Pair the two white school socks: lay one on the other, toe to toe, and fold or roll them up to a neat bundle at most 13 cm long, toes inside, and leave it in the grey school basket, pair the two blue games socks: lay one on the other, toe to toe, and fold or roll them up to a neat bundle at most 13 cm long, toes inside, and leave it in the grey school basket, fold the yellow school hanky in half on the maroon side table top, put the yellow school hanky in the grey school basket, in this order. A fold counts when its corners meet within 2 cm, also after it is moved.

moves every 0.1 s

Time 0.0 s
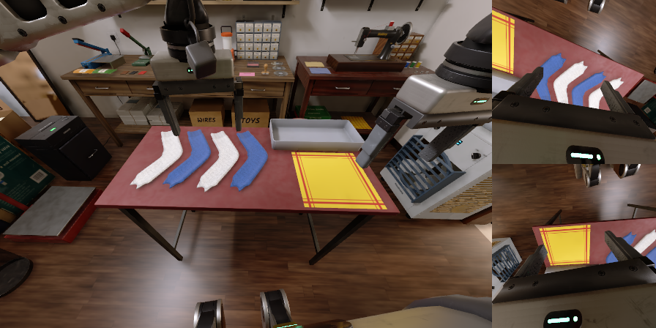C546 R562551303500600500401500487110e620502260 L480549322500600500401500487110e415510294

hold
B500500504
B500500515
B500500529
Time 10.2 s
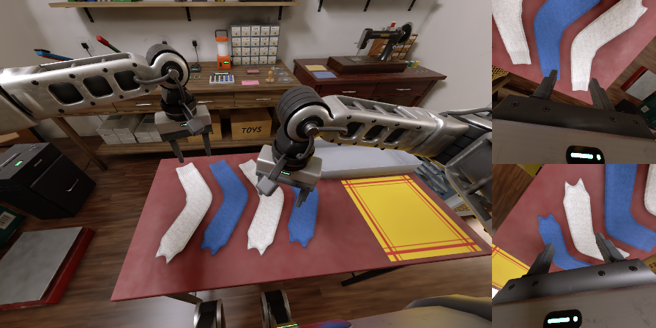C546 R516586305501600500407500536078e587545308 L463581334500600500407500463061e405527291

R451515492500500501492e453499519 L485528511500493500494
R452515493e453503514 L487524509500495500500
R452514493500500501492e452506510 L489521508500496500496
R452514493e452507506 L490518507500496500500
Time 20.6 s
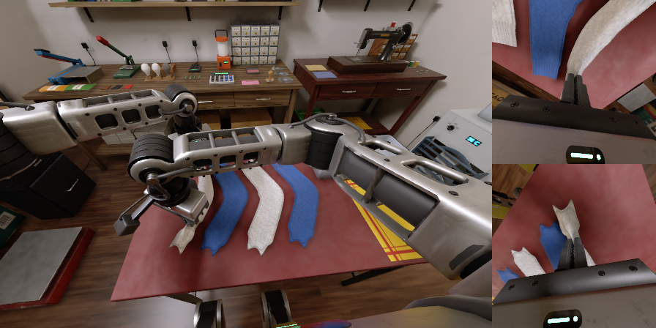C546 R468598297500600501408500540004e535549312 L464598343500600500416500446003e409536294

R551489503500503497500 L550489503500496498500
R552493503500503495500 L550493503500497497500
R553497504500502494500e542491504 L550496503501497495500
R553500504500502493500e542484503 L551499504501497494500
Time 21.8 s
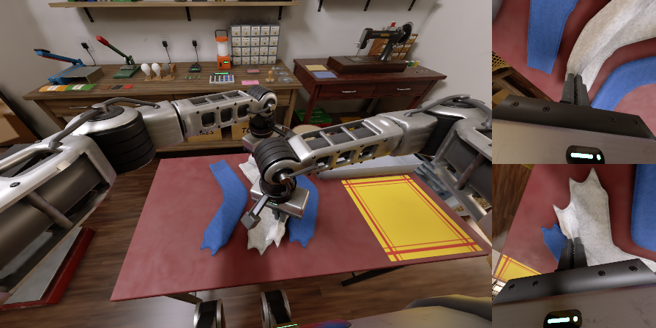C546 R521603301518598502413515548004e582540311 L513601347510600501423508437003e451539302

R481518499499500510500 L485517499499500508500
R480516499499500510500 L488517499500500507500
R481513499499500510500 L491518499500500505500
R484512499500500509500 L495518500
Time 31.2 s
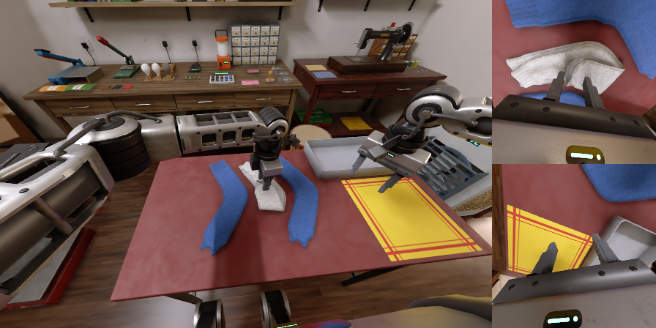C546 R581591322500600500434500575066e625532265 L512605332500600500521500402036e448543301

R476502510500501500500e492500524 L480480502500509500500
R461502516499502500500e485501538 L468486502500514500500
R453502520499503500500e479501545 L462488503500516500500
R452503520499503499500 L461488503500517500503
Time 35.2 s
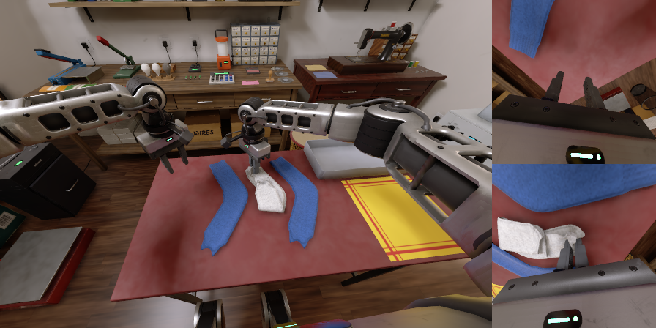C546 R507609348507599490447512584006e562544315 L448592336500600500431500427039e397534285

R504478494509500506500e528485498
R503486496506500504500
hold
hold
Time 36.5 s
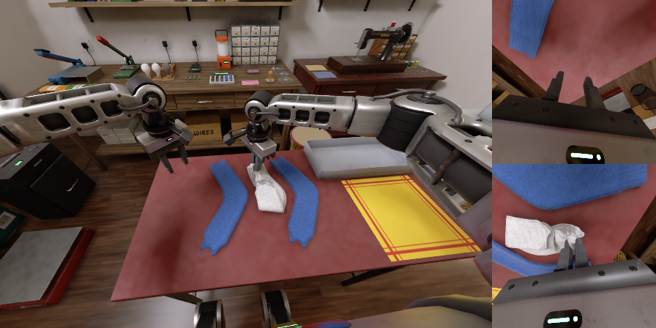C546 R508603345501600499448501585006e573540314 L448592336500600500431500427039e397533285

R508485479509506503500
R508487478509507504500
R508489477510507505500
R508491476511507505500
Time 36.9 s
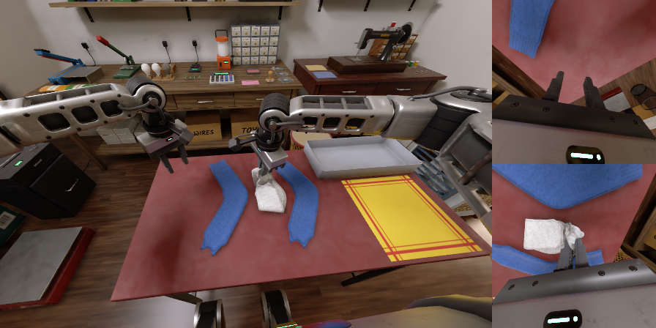C546 R512597335496599514457485589006e584537311 L448592336500600500431500427039e397534285

R507495477513507505500
R506500478514507506500
R506505477513507506500
R506508477511506505500
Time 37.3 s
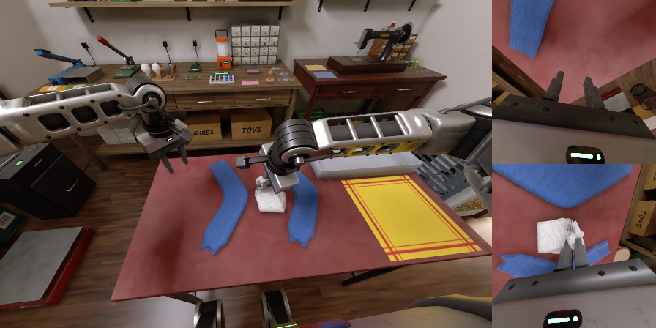C546 R515597325490593535468464588006e592539306 L448592336500600500431500427039e397534286

R504511481508505503500
R503514484504503501500
R502515486502501499500
R502514488501500498520
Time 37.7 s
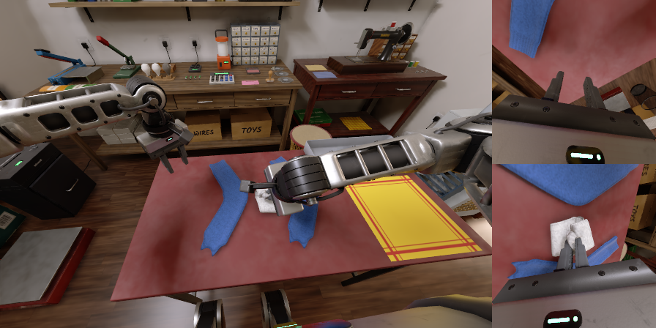C546 R516603317490590543474456586006e593544305 L448592336500600500431500427039e397533285

R503509490499500498500
R503503492497501498500
R502500494
hold
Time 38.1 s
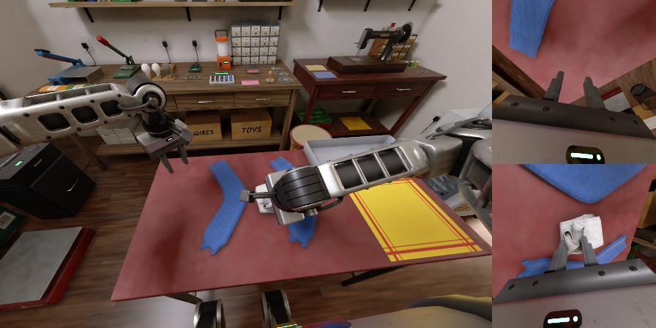C546 R518605314492591541473458587026e592546305 L448592336500600500431500427039e397533286

R500500500
hold
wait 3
R501499499499500499508
R503494492494500497500
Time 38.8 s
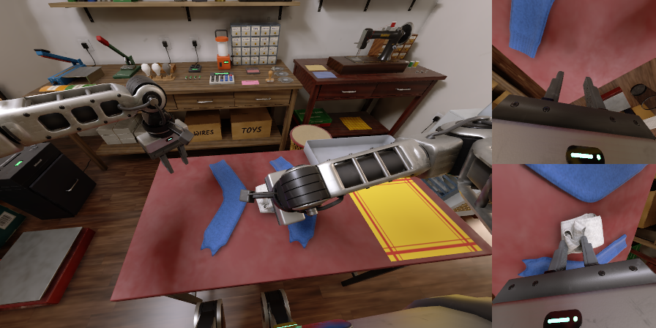C546 R518604313494592539473460588034e592546305 L448592336500600500431500427039e397533286

R504489486489499494519
R503485486488493492500
R502484491488486491510
R501486499490479492500
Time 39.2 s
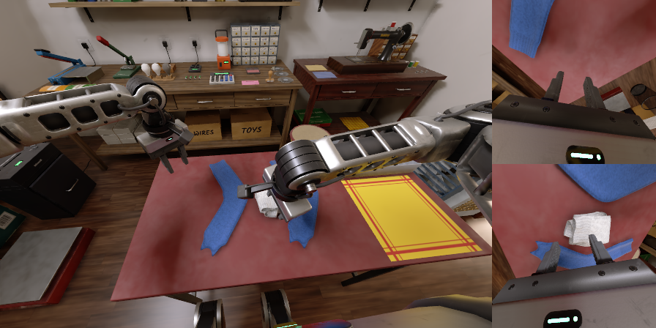C546 R519598308501597522456480587055e590540307 L448592336500600500431500427039e397533286

R499488506493474493510
R498491509495472494500
R497493510495470495509
R497495510495469496500
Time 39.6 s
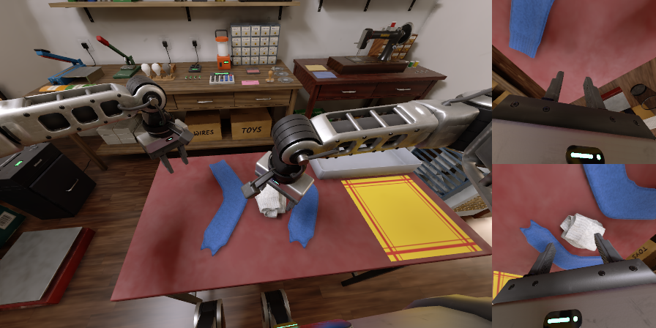C546 R518594312501599514421492561074e590535308 L448592336500600500431500427039e397533286

R497497510495469497510e499491501
R498499510495470497500
R497500510496470497510
R497502509496469498500
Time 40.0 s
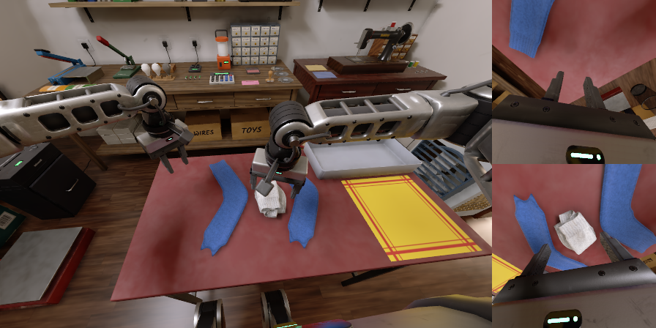C546 R517594316501600507402499520094e589533309 L448592336500600500431500427039e397534286

R498503510495469499510
R498503510495469499500
R497502509496471499500
R498501506498482500500
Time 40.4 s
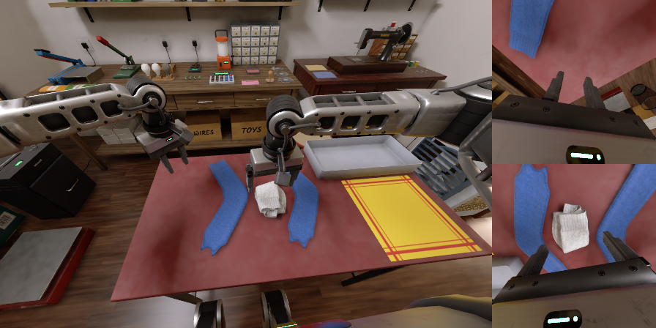C546 R516595320500600500403500477104e587533310 L448592336500600500431500427039e397534285

hold
hold
hold
R504510497
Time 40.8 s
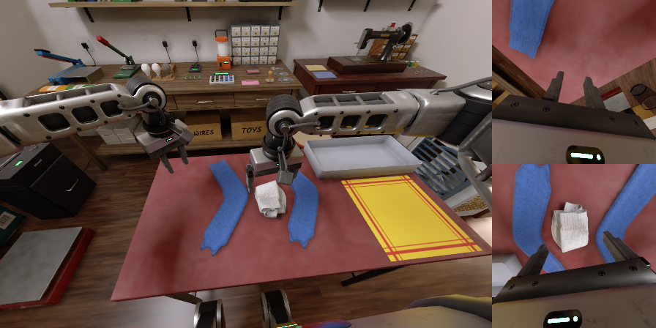C546 R516595321500600501403500475104e587533310 L448592336500600500431500427039e397534286

R508521495
R507528496
R503530499
R500528500
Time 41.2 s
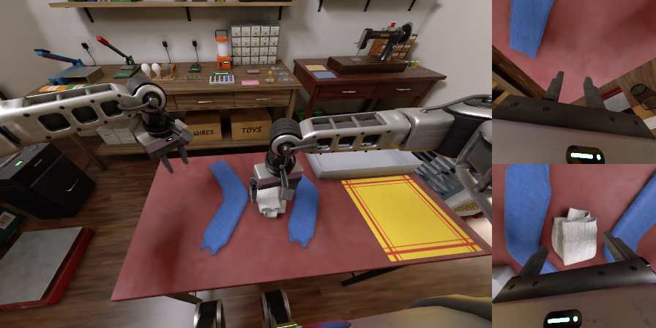C546 R518608319500600500403500475104e589539308 L448592336500600500431500427039e397534285

R499524500500500500490
R500517500
R500511500
R500505500
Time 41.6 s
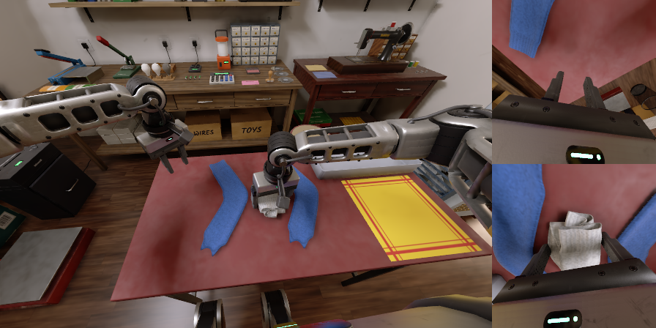C546 R518614319500600501403500475094e588543308 L448592336500600500431500427039e397534286

hold
hold
R500501500500500500469
hold
hold
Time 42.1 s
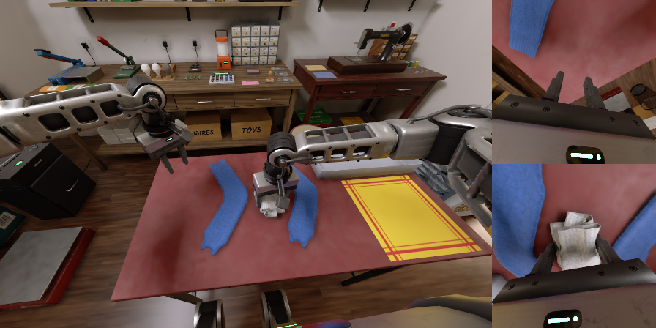C546 R518614319500600501403501475063e587543308 L448592336500600500431500427039e397534286

R500501499499500500497
hold
hold
R500501499500500501490
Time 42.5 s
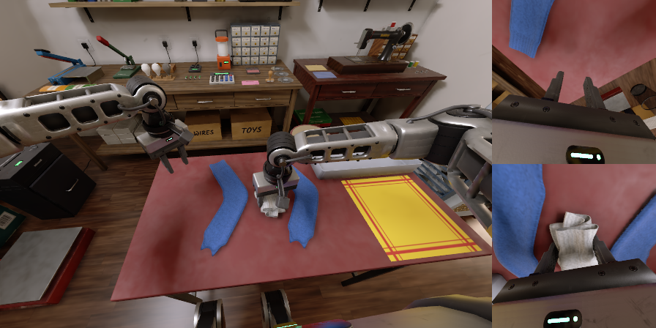C546 R518614319501600501403501475060e587543308 L448592336500600500431500427039e397534286

R500501499500500501490
R500502500500500500490
R500502500499500500490
R500501499499500500490
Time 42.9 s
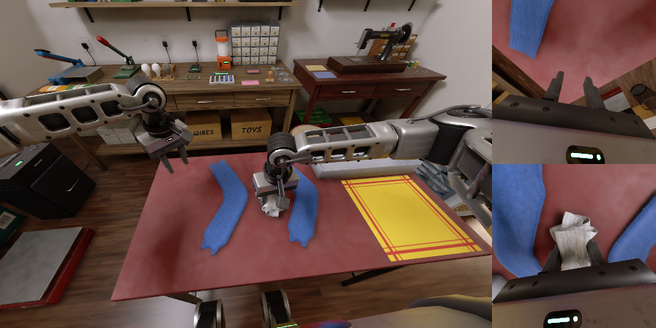C546 R518614319501600501403501475041e587543308 L448592336500600500431500427039e397534286

hold
hold
R500502500500500501490
R500502500500500501490
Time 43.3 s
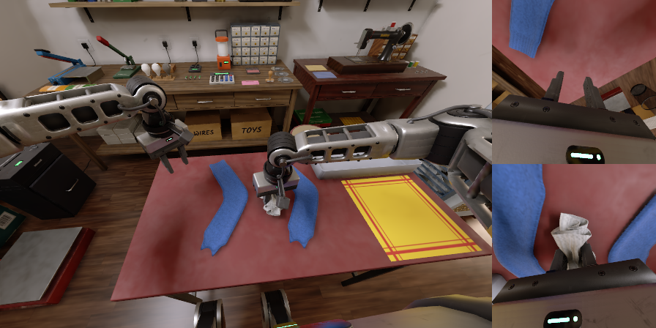C546 R518614319500600501403500475022e588543308 L448592336500600500431500427039e397534286

R500501499499500500490
R500502499499500500490
R500502500500500500490
R500501500500500500492
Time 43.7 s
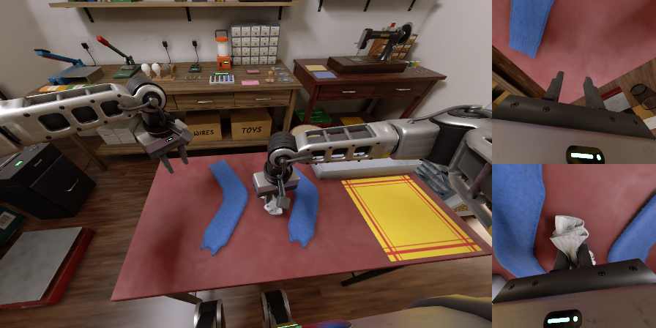C546 R518614319500600501403500475014e588543308 L448592336500600500431500427039e397534286

R500502500500500500493
R500502500500500500494
R500500499499500500494
R500491499499500500494
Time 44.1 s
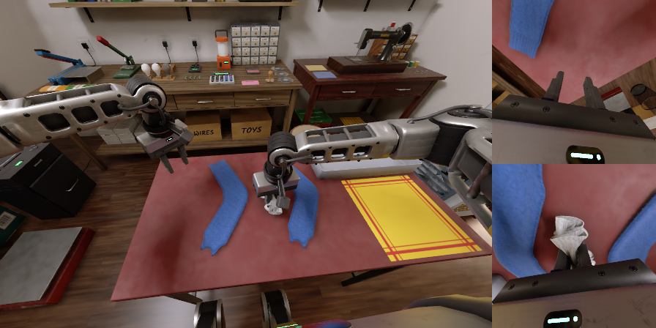C546 R518614319500600500403500475012e588543308 L448592336500600500431500427039e397534286

R500480500
R500471500e503483501
R500468500
R500471500
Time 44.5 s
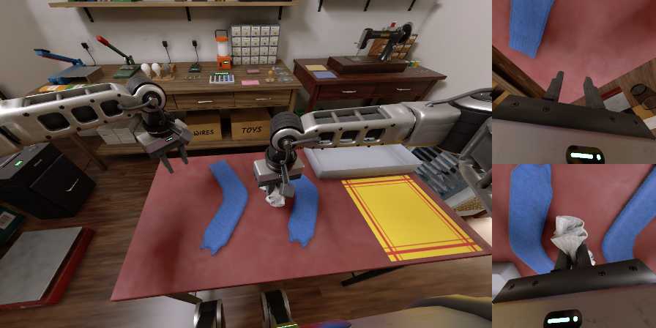C546 R518601319500600500403500475012e589536308 L448592336500600500431500427039e397533286

R500477500
R500487500
hold
hold
R500500500
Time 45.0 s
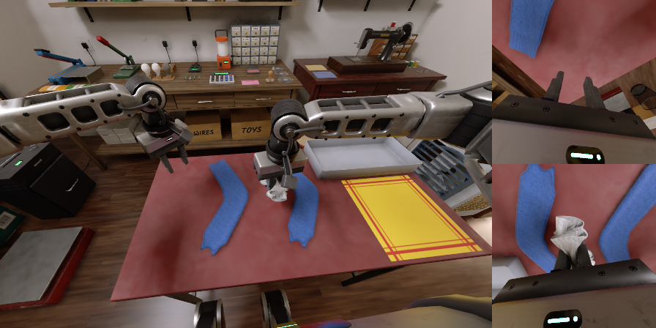C546 R518596319500600500403500475012e589533308 L448592336500600500431500427039e397533285

R502500502500501500500
R511498511501509500500
R521496521501519501500
R529495529502526501500
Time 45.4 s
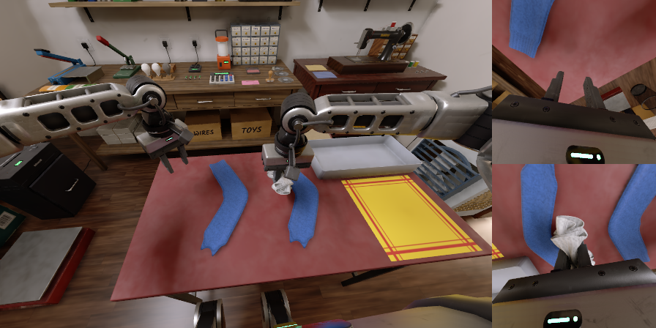C546 R524595325499600501400499494012e593533306 L448592336500600500431500427039e397533286

R534495533502531501500
R536494536502533501500
R537495536502532501500
R537496535502532501500
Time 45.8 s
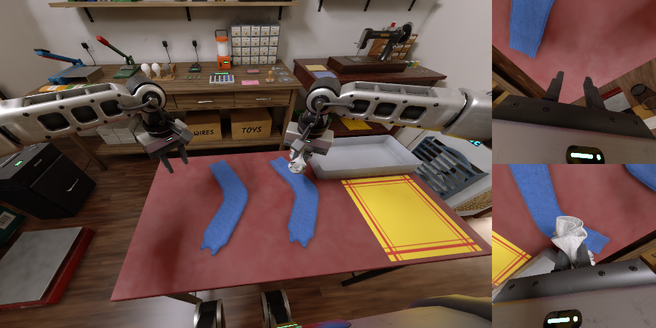C546 R540593341499600504409497541012e601532301 L448592336500600500431500427039e397533285

R538498535502532501500e510495492
R539500536502532502500e507496494
R539500536502532502500
R540502535502532502500
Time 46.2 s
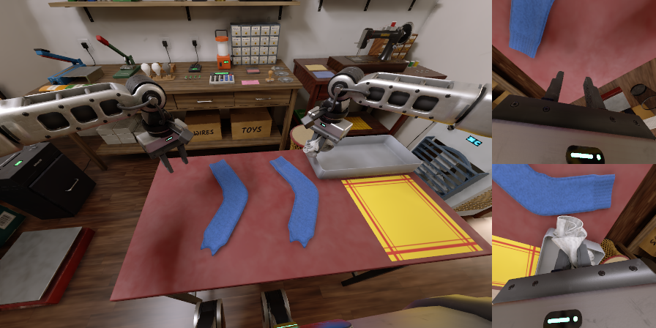C546 R557592357499600507439494579011e604531298 L448592336500600500431500427039e397533285

R539503535502531502500
R539504535502531502500
R537508533502529502500
R526519524502521502500
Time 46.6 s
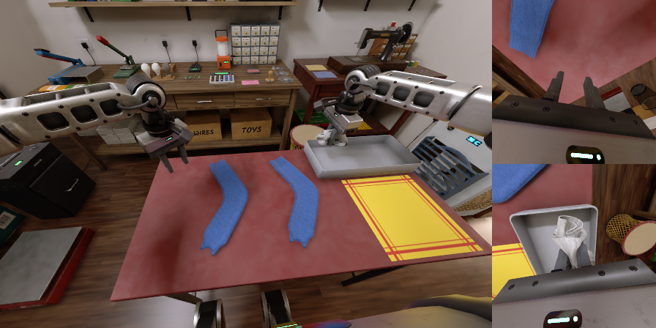C546 R574595372499600510479490597011e602533299 L448592336500600500431500427039e397533285

R512529514502512501500
R502533505501505500500
R495531501
R492524500
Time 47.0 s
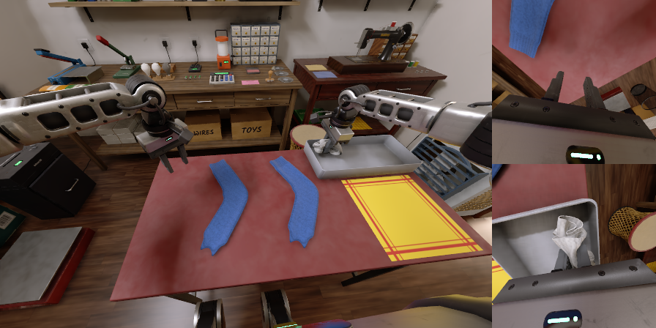C546 R574609374499599511486489598011e599539301 L448592336500600500431500427039e397533285

R491516499500500500514
R495508497
R498503496500501501538
R500501496
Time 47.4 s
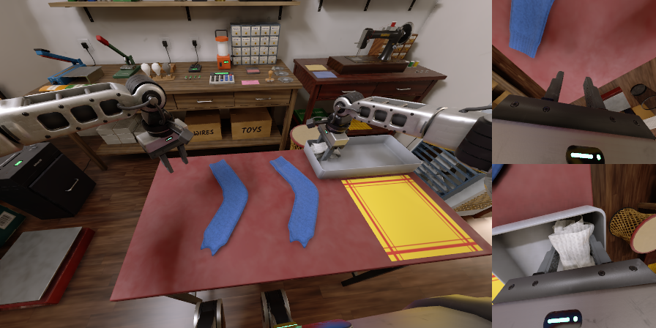C546 R573612373499599511487489599052e599541302 L448592336500600500431500427039e397533286

R500500496500500500500
hold
hold
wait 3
R500487500
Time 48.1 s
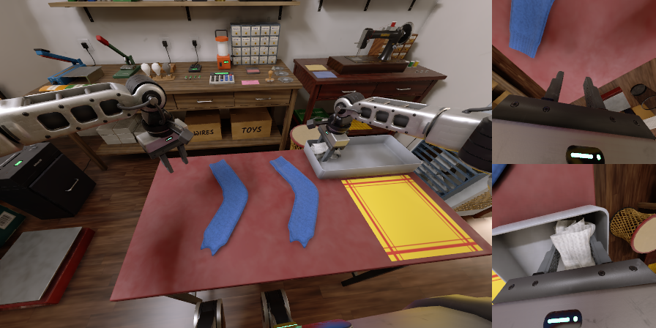C546 R573612372499599511487489599052e600540301 L448592336500600500431500427039e397533286

R500473499
R501464499
R498463498500499500500
R489468491500496500500
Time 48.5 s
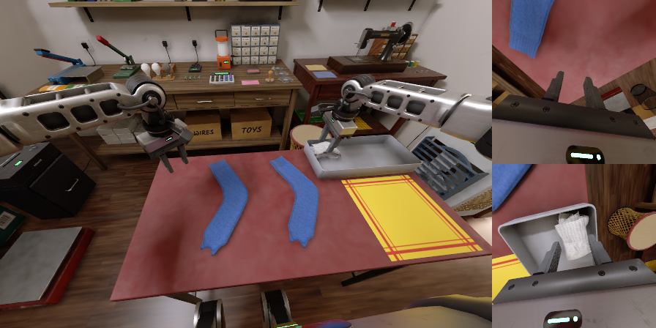C546 R572598371499599511486489598052e602535300 L448592336500600500431500427039e397533286

R478475483499493499500
R466487476499489499500 L500501500
R458497471499486499500e500495500
R456502468498485498500e496495504 L500501500
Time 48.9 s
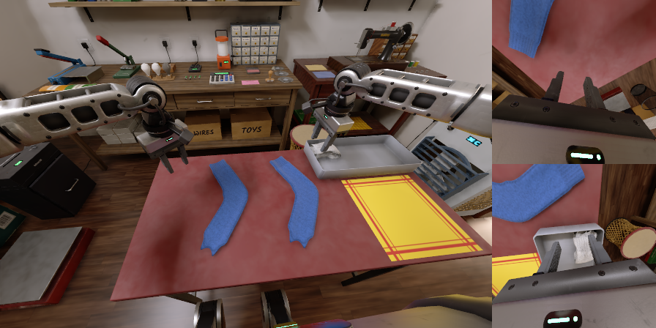C546 R559592361499599510471490595052e603532299 L448593336500600500431500427039e397534285

R455502468498485498497 L500501499
R454502468498485499500 L500502499
R455501468499485499500
R455503467499485499500 L500502500
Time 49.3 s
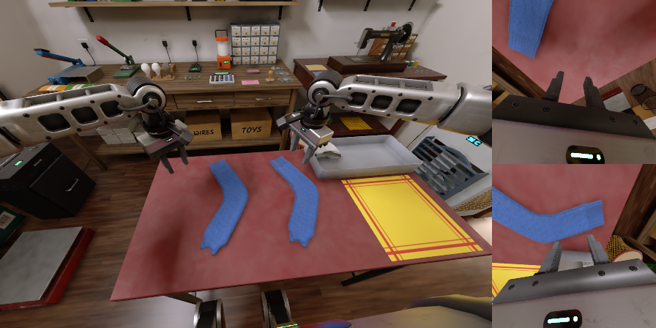C546 R539592347500600508449493586049e599531302 L448592336500600500431500427039e396534285

R455504468498485499500 L499503500500499500500
R455504469498485499500 L499504500
R455504468498485499497 L500504500
R455505468499485500500 L500504500
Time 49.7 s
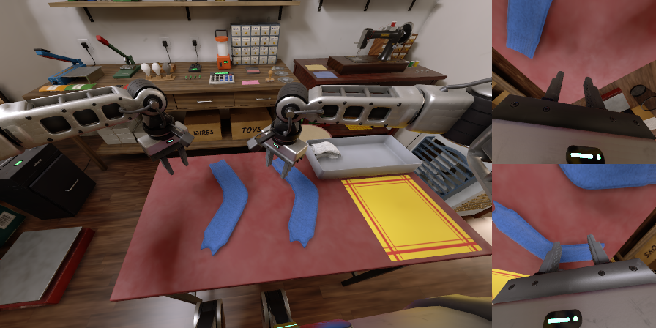C546 R519594333500600506431496572049e588533309 L448594336500600500432500427039e396534285

R456505468499485500495 L500505500
R456506468498485499500 L500506500
R455506468498485499500e457501513 L500506499
R455507468499485500500 L500507499
